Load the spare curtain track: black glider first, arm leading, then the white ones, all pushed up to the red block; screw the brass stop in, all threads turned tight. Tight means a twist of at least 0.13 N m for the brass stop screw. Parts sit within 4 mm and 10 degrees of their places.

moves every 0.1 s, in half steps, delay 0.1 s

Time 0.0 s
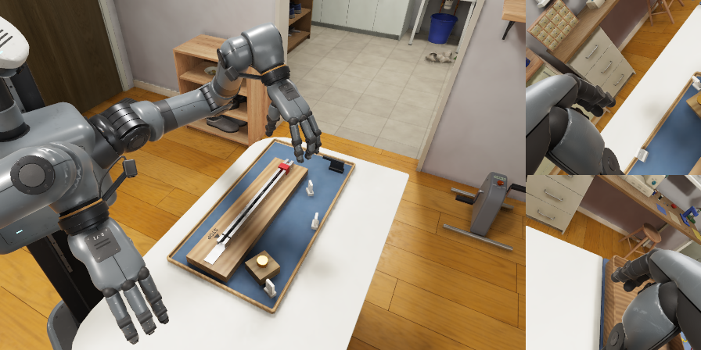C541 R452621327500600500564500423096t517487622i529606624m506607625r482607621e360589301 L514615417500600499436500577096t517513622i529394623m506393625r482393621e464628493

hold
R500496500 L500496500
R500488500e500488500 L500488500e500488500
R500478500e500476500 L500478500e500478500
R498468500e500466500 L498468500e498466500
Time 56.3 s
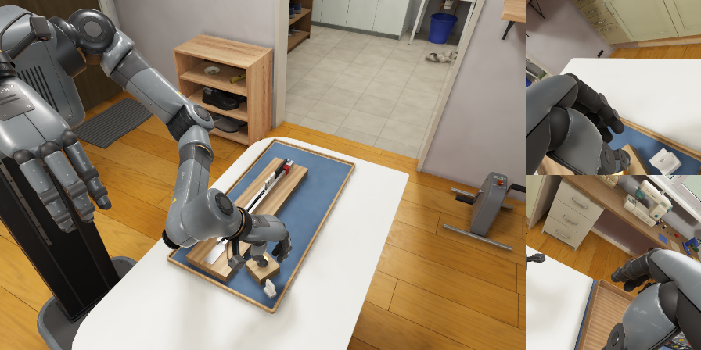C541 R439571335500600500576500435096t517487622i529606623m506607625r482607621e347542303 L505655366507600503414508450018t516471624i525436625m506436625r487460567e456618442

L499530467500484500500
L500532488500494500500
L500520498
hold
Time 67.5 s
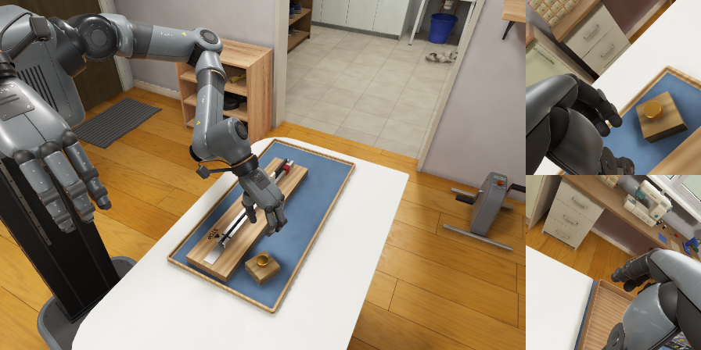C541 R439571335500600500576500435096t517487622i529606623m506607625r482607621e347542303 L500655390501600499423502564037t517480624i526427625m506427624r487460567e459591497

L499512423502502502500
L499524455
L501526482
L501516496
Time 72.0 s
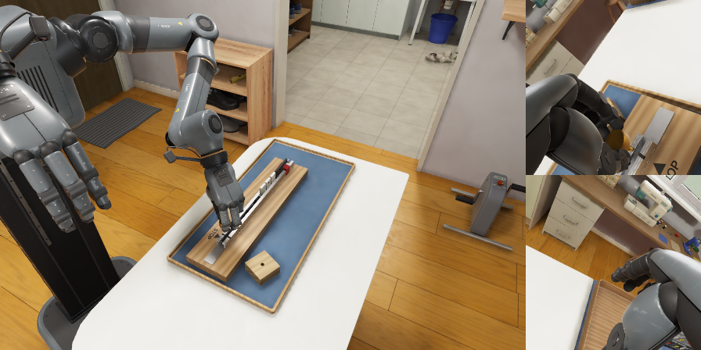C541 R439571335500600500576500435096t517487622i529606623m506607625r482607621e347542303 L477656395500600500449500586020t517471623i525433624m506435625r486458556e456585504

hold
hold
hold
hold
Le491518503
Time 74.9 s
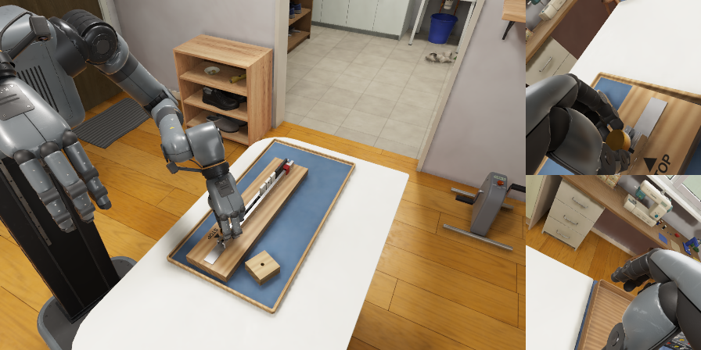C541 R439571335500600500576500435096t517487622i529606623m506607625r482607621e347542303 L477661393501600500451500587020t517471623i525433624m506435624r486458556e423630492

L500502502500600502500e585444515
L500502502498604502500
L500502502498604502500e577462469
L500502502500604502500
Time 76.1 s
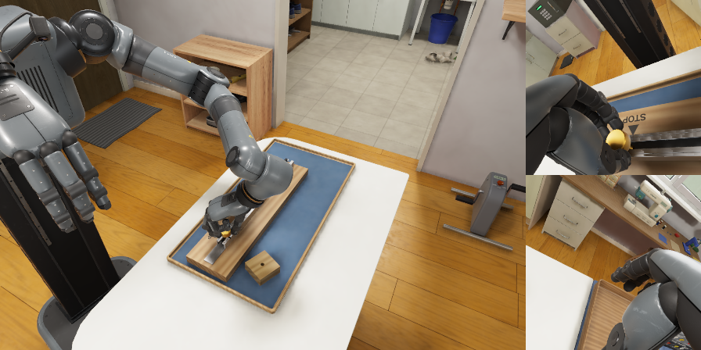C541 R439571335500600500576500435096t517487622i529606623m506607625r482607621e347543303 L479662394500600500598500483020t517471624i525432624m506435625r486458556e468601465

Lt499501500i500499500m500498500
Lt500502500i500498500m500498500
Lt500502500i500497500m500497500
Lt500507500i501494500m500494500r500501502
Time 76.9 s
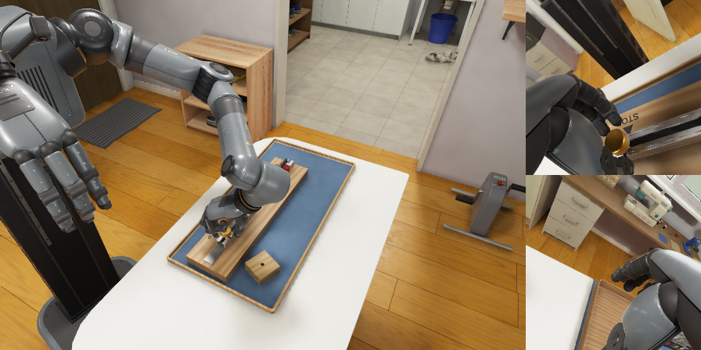C541 R439571335500600500576500435096t517487622i529606623m506607625r482607621e347543303 L479662394500600500597500475039t516480624i526424625m506425625r487459561e469601464

L497500504500414500500r500501504
L497500506500394500500r500500503
L497498504500390500500
L498498502500390500500
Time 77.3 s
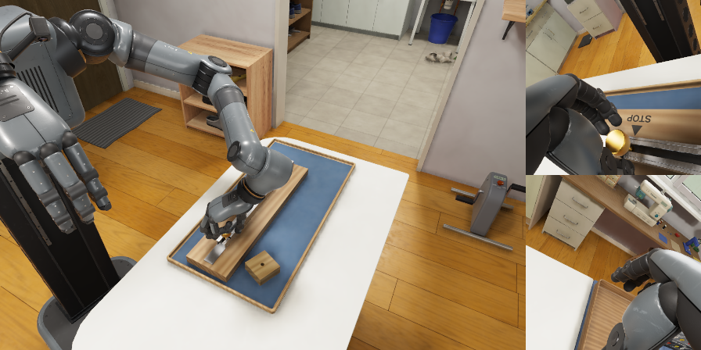C541 R439571335500600500576500435096t517487622i529606623m506607625r482607621e347542303 L479662395501600500593499536040t516481624i526425625m506425625r487460566e464600481

L498500502500390500500
L498500500500392500500e463474584
L498500500500398500500
L496500499498408500500
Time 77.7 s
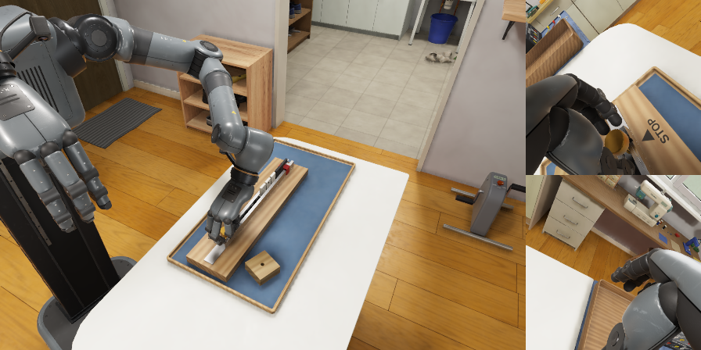C541 R439571335500600500576500435096t517487622i529606623m506607625r482607621e347542303 L478662395500600501539499592040t516481624i526425625m506425625r487459567e457596498

L496500497498414498500
L496498497498414498500e448550527
L496498497498410500500
L498500498500402500500
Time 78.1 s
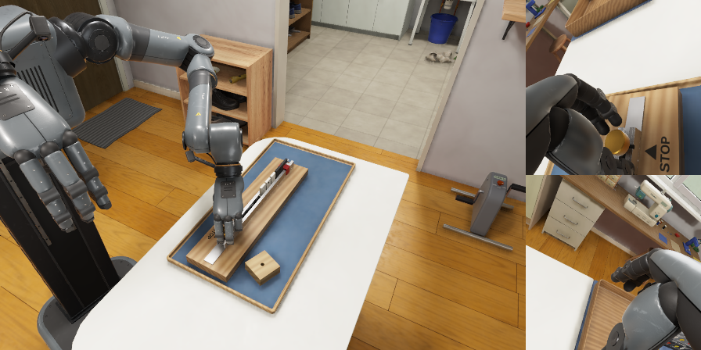C541 R439571335500600500576500435096t517487622i529606623m506607625r482607621e347543303 L477662394500600501476499597040t516481624i526425625m506425625r487459567e447604504

L500500498500392498500
L500500498500388498500
L500498498500388498500
L500500498502388498500
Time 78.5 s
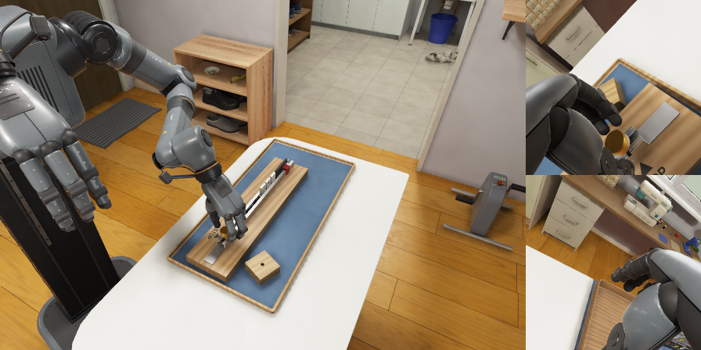C541 R439571335500600500576500435096t517487622i529606623m506607625r482607621e347542303 L477662393499600499415499553040t516481624i526425625m506425625r487459567e433626492

L500500498502390498500
L500500498502388498500
L500500498504392501500t500496500i500502500m500503500
L500498498504410501500t500490500i499508500m500509500e457528380
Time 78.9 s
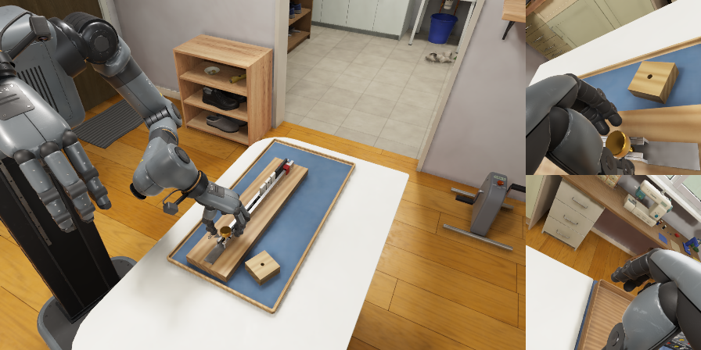C541 R439571335500600500576500435096t517487622i529606623m506607625r482607621e347542303 L478661393500600499403500474040t516481624i526425625m506425625r487459567e425638467

L500498500502428500500t500494500i499511500m500511500e417524376
L496502501502442500500t500494500i500505500m500505500e404512383
L493504503504466501500t501499499i500505500m500504500e438502426
Lt501495498i500501499m500501499r500500499
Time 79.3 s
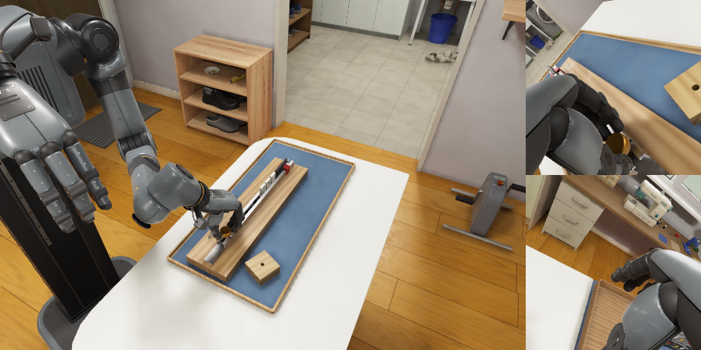C541 R439571335500600500576500435096t517487622i529606623m506607625r482607621e347542303 L479661393500600499425499433024t516475624i525434625m506434625r487459567e413641448

Lt501494498i500502499m500503499r500500497
Lm500501499
Lr500500497
Li500502500m500501499r500500497
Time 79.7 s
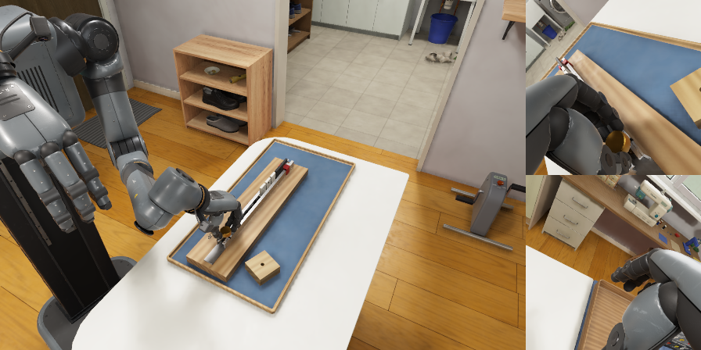C541 R439571335500600500576500435096t517487622i529606623m506607625r482607621e347542303 L479661393500600500428500430022t517473623i525434624m506435624r487459564e410641445

L500500500500528500500t500494499r500500497
L500500502498572500500t500495500r500500497
L499498504498602500500t500497500m500501500r500499498e513504617
L499498504498610500500t501495499e527492631
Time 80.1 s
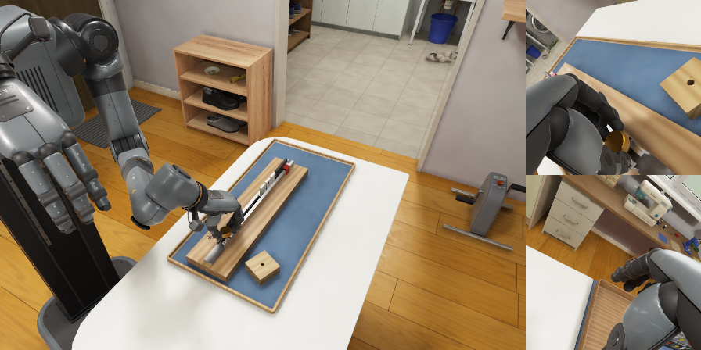C541 R439571335500600500576500435096t517487622i529606623m506607625r482607621e347542303 L478661392500600500409500458021t517473623i525434624m506435624r487459560e411642459

L499500504498612502500m500502500r500499499
L499500504498612502500t500493498i500504499e530466622
L501500504498610500500t499494499r500499499
L502500502498610500500m500503499
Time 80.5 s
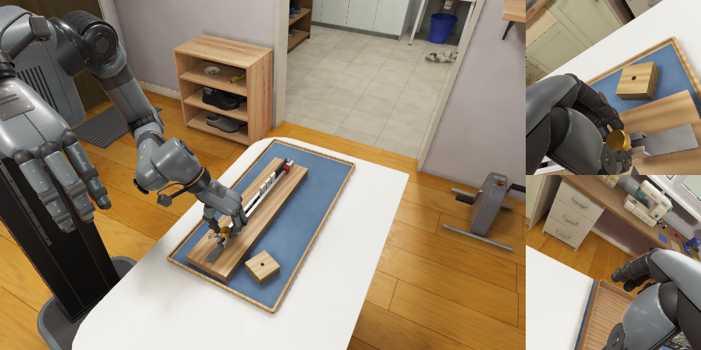C541 R439571335500600500576500435096t517487622i529606623m506607625r482607621e347542303 L477661393500600501408500538021t518472623i525433625m506435624r487458559e418635485

L502500502498612502500r500500499
L502500502498614502500
L502500502498612502500
L504500503498610502500
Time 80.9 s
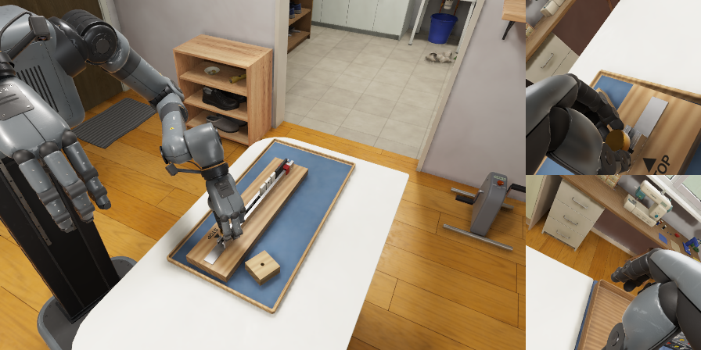C541 R439571335500600500576500435096t517487622i529606623m506607625r482607621e347542303 L477662394501600501466500594021t517472623i525433625m506435624r487458558e435620499

L504500503498612502500e591434487
L504500503497612504500
L502500500499610504500
L502500500500612502500
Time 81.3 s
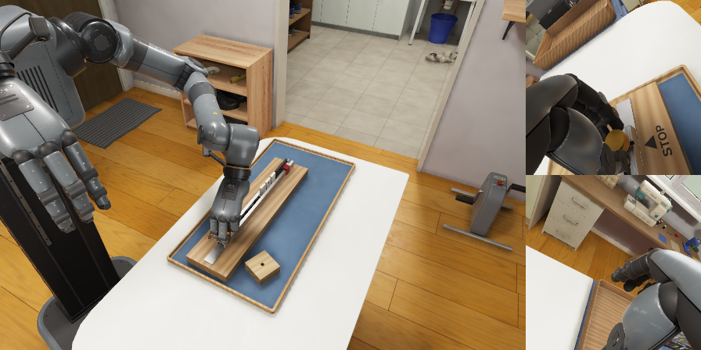C541 R439571335500600500576500435096t517487622i529606623m506607625r482607621e347542303 L478662394501600500545500589021t516471623i525433625m506435624r487458558e453609492

L500498498500612502500
L500498498500612502500
L498498498500612502500
L496498497498610502500t501495499e539474417
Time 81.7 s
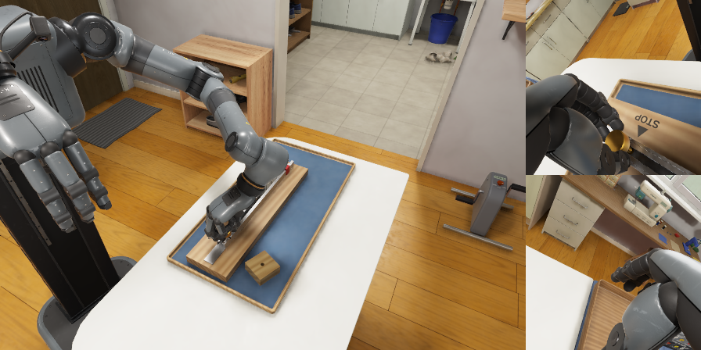C541 R439571335500600500576500435096t517487622i529606623m506607625r482607621e347542303 L479662394500600500596500527021t516472624i525434625m506435624r487458558e463607473

L496498497498586500500t501497500i500502500m500501500e535462439
L498498500500546500500t500499500i500499500m500499500
L498498500500518500500t499500500i500498500m500498500e510484487
Lt499501500i500498500m500497500
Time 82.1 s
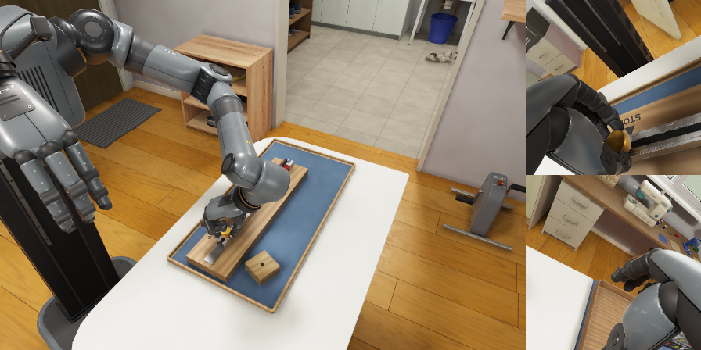C541 R440571335500600500576500435096t517487622i529606623m506607625r482607621e347542303 L479662394500600500597500477022t517473624i525434625m506435624r487458558e468602465

Lt499501499i500497500m500497500
Lt499503499i500496500m500496500
Lt500508499i501493500m500493500r500501503
Lr500501505
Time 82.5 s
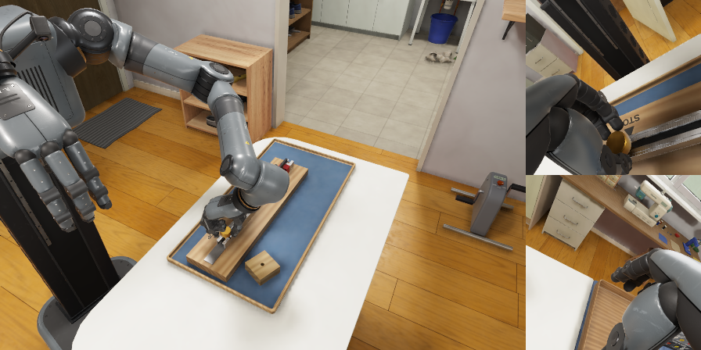C541 R439571335500600500576500435096t517487622i529606623m506607625r482607621e347542303 L478662394500600500597500475028t516475623i526431625m506432624r487458558e468601465

Lt501504500r500501506
L500500502500490500500i500499500m500498500r500501505
L502500502500450500500
L501500504502412500500r500500502
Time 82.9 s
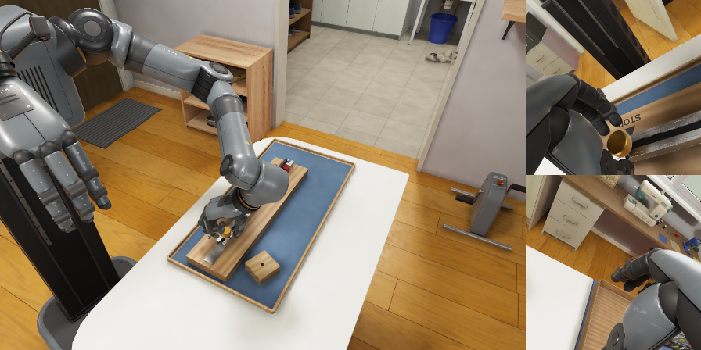C541 R439571335500600500576500435096t517487622i529606623m506607625r482607621e347542303 L478662394500600500597500477040t517482623i526425625m506426624r487459564e468601465

L499498504502394500500
L499498504500390500500r500500501
L500500502500390500500
L498500502500390498500e464478592
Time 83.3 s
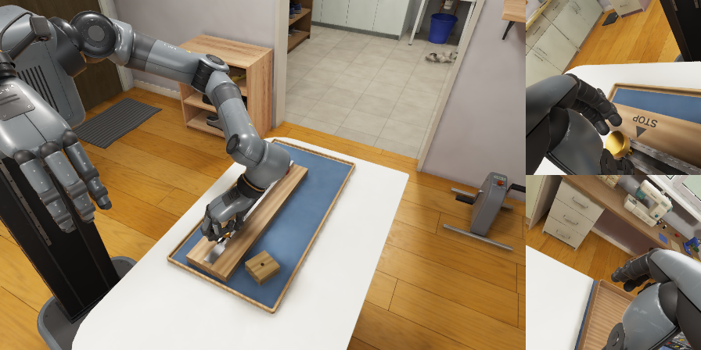C541 R439571335500600500576500435096t517487622i529606623m506607625r482607621e347542303 L478662395500600500583500556040t517481623i526425625m506425624r487460566e461601486

L498500500500394498500
L498498500500400500500
L496498497498410500500
L496500497498416498500e454524538
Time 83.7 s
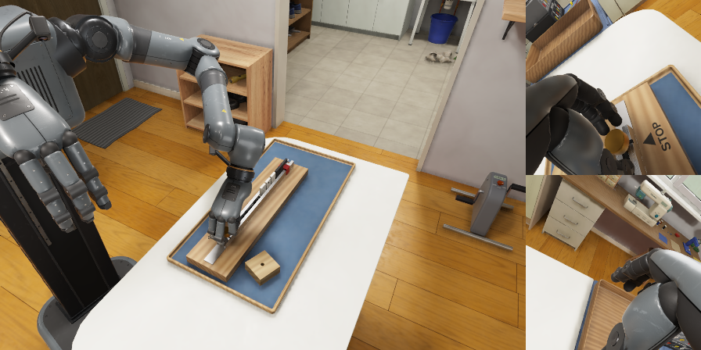C541 R439571335500600500576500435096t517487622i529606623m506607625r482607621e347542303 L478662395500600501521499598040t517481623i526425625m506425624r487460567e454597501

L496500497500414498500
L498500498500408500500
L498500498498398498500e419604484
L500500498500392498500
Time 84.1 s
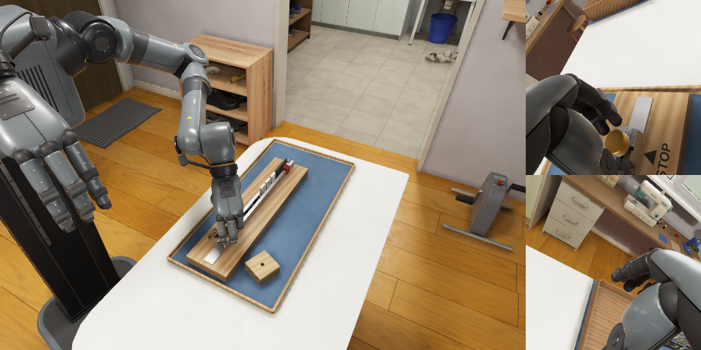C541 R439571335500600500576500435096t517487622i529606623m506607625r482607621e347542303 L477662394499600501467499594040t517481623i526425625m506425624r487460567e445606503

L500498498500390498500
L500500498502388498500
L499500496502388498500
L499500496502390498500
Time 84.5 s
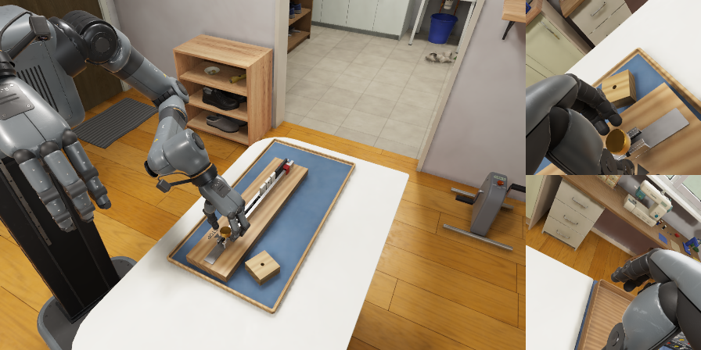C541 R439571335500600500576500435096t517487622i529606623m506607625r482607621e347542303 L477662393499600499405499532040t517481623i526425625m506425624r487460567e428632485

L499498496502390498500
L498498498504394499500t500497500i500503500m500503500e480532378
L498498498504410499500t500491500i499509500m500509500e465522384
L500500498502428500500t500499500i500501500m500501500e424518375
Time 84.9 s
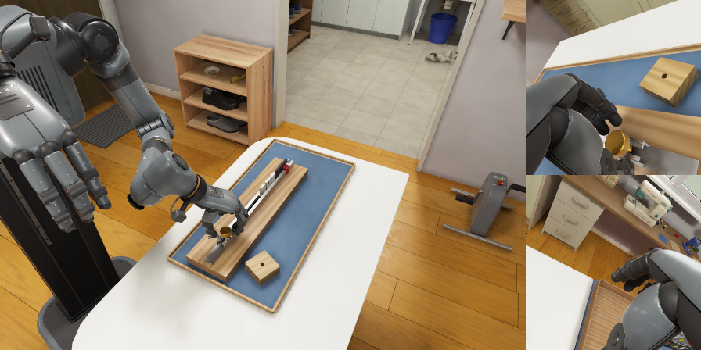C541 R439571335500600500576500435096t517487622i529606623m506607625r482607621e347542303 L478661393500600499410500456037t517480623i526427625m506427624r487460567e421640460

L498502500502446502500t500495499i500502499m500502499r500500498e414508388
L494502501504470501500t500499500i500504500m500503500r500500501
Lt500497500i500504500r500500501
Lt500498501i500504501r500500501
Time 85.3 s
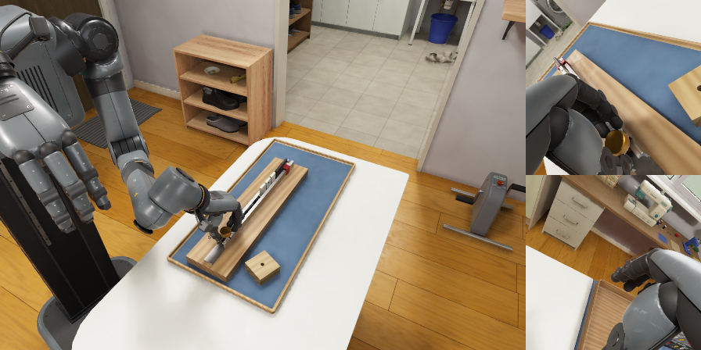C541 R439571335500600500576500435096t517487622i529606623m506607625r482607621e347542303 L478661392500600500429500430027t517475623i525431625m506431624r487460566e411640445

Lt500497501i500499500m500504500
Lt500497500
Lt500499500i500503500m500501500
L500500500500528500500t500496499i500506499m500501499r500500498
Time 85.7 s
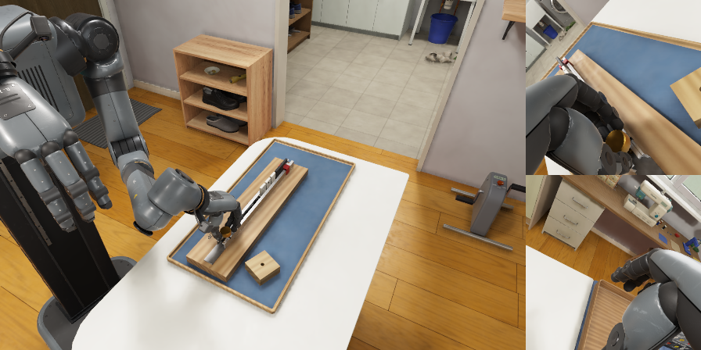C541 R439571335500600500576500435096t517487622i529606623m506607625r482607621e347542303 L478661392500600500429500430023t517473624i525432625m506435625r487460567e411640445

L500500502498574502500t500498499i500505499r500500497
L499500504498602502500t500496499i500505499m500502499r500500497e509504617
L499500504498608500500t501495499m500502500r500500497e521492629
L497500504498610500500t500494499m500502500r500500497
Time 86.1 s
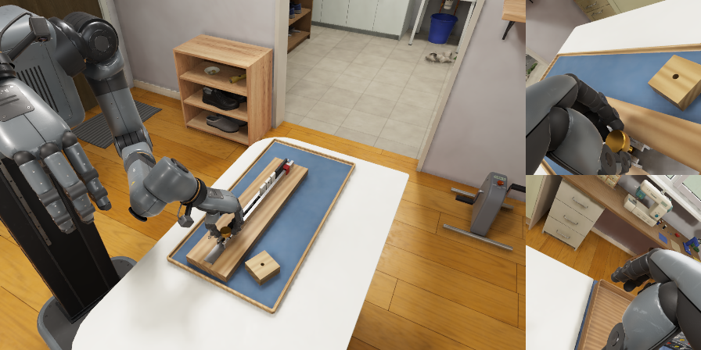C541 R439571335500600500576500435096t517487622i529606623m506607625r482607621e347542303 L478661393500600500403500478022t517473623i525434625m506435624r487460564e413641466

L497500504498612502500t500493499r500500497e530468622
L499500504498612502500i500505499m500502499r500500497
L499500504498612502500m500503499r500499498
L501500504498610502500i500506499r500499498
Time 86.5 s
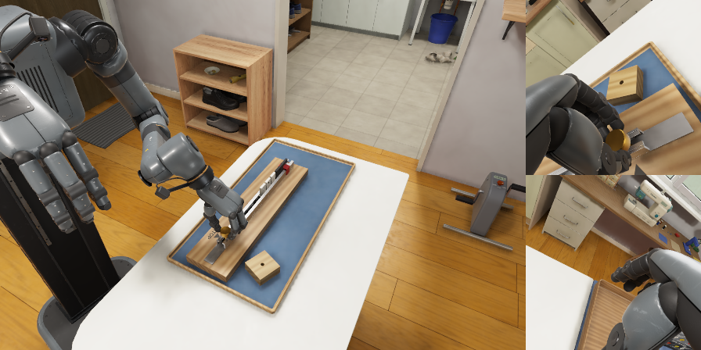C541 R439571335500600500576500435096t517487622i529606623m506607625r482607621e347542303 L477662393500600501418500557021t517472624i525433625m506435624r487460560e421632490

L502500502498610502500
L502498502498612502500
L502498502498612502500
L502500502497610504500
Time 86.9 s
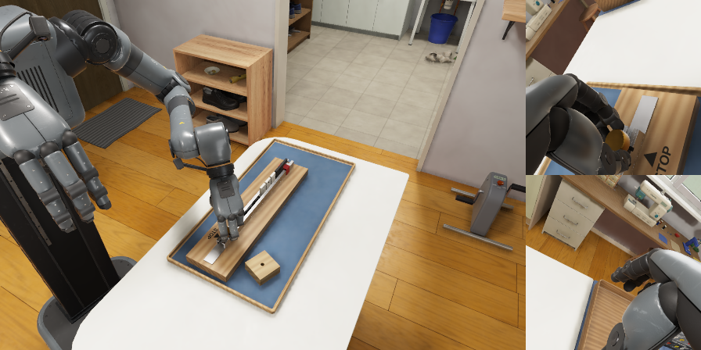C541 R439571335500600500576500435096t517487622i529606623m506607625r482607621e347542303 L477662394501600501476499597021t517472624i525433625m506435625r487459559e435620499

L504500503497610504500e577458459
L504498501500612502500
L504500501500612502500
L504500499500612502500
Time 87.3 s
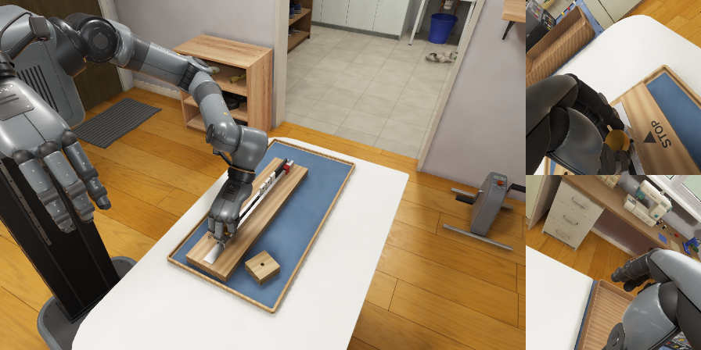C541 R439571335500600500576500435096t517487622i529606623m506607625r482607621e347542303 L478662394501600500563499578021t517472624i525433625m506435625r487459559e456608488

L504498499500610502500
L502498498500610502500
L501498496500612500500t500495499r500499499e542472411
L501498496500586500500t500498499i500503499m500502499e536462435
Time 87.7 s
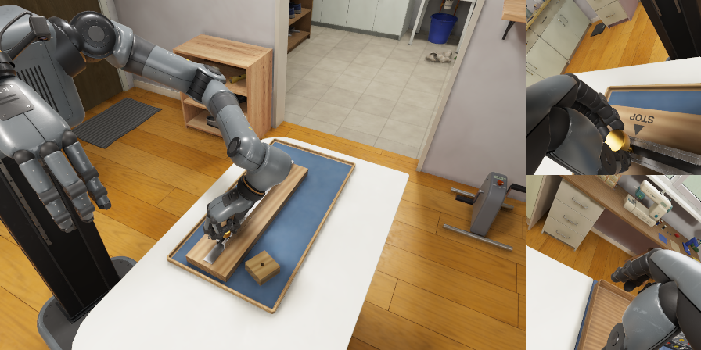C541 R439571335500600500576500435096t517487622i529606623m506607625r482607621e347542303 L478662394500600499600500507021t517472624i525434625m506435625r487459559e465605469

L502498498502546500500t500499500i500499500m500499500r500501500e523470465
L502498500502518500500t500501500i500499500m500498500r500501501
L502498500500506500500t500502500i500498500m500498500
Lt500502500i500498500m500498500
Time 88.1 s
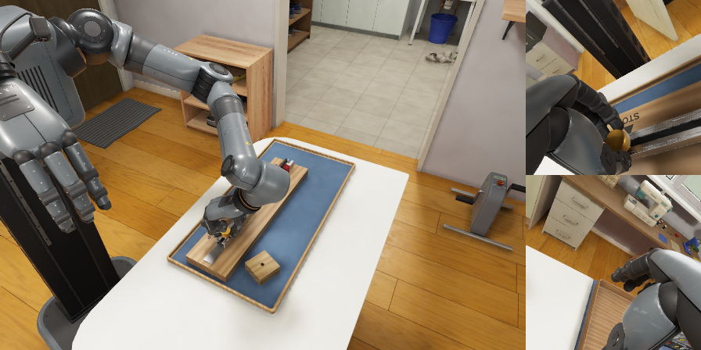C541 R439571335500600500576500435096t517487622i529606623m506607625r482607621e347543303 L479662394500600500597500476023t517473624i525432626m506434625r487459558e468601464

Lt500504500i500497500m500497500
Lt500508500i501493499m500491500r500500503
Lt500507500m500493500r500501505
L498500500500494500500i500496500r500501506
